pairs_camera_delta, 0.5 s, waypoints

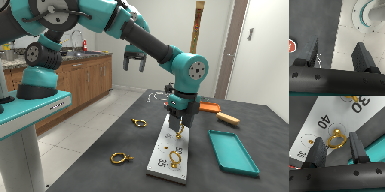R 120 95 541, -7 94 33, 83 -13 54, 47. L -52 -130 767, -16 99 -5, -96 -14 24, 67. Camera 331, 6 -94 -33

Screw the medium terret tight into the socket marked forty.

R: position x=+0 y=+0 z=+0 rotation rx=+4.2 ry=-53.6 rz=-19.0 grip=-40 | L: position x=+0 y=+0 z=+0
